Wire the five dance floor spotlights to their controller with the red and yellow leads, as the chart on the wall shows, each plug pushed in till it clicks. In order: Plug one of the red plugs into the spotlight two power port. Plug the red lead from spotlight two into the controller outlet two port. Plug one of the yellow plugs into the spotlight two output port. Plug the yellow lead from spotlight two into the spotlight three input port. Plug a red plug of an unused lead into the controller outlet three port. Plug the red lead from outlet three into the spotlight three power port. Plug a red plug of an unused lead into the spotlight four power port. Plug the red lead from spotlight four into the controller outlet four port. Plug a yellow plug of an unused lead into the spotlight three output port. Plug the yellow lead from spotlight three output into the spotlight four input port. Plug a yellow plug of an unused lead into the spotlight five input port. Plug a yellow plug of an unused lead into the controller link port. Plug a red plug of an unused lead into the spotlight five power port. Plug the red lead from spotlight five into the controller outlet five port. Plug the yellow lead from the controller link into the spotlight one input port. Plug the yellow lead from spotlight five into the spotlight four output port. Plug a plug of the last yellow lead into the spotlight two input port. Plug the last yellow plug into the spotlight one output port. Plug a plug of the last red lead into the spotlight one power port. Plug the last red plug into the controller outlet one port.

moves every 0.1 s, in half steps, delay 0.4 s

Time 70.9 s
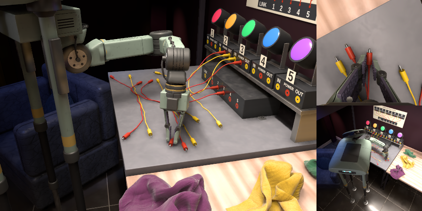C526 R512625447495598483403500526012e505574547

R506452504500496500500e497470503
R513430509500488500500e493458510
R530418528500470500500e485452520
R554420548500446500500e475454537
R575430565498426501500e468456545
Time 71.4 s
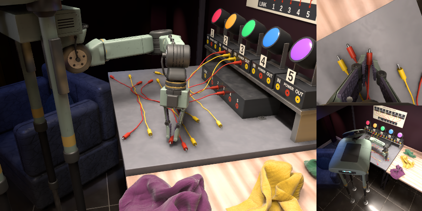C526 R512621447495598483403500526012e505573546

R583438572500418500500e466454542
R587442577500412500500e465452535
R590446578502408499500e468452527
R593454579501406497500e474454516
R595464580501406497500e479456507
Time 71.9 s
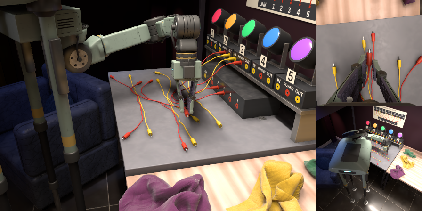C526 R527600460504598482403499475012e498559555

R596474582500404500500e485462500
R595484580500404500500e494470492
R596490577501408497500e504476480
R596496573503418497500e512484473
R596502562501434497500e521494464
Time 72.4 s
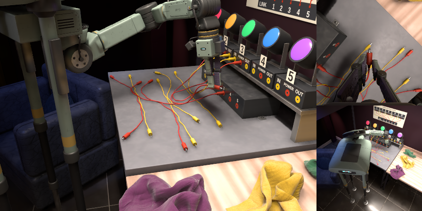C526 R551589480516598491455499411012e492548559

R589512541501462497500e530508460
R577516525502482499500e530516460
R556516512e525514467
R536512506
R516506502
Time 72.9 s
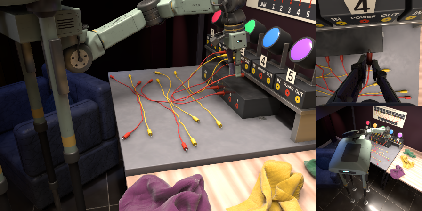C526 R576588498518598503518500402012e496545551

hold
hold
hold
hold
R501502497
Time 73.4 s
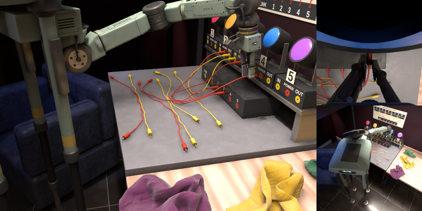C526 R584590500518598504520500402012e499547546

hold
R501500497
hold
hold
hold
R501500502
